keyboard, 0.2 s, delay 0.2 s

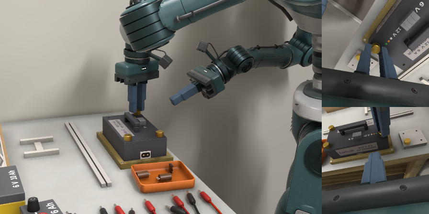R 48 352 1181, -82 46 -33, -38 -1 92, 0. L -52 370 1167, 0 100 2, -71 1 -70, 16. Base. Camera 451, 1 30 95, 100 -3 0

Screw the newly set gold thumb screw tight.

L> e23 x6
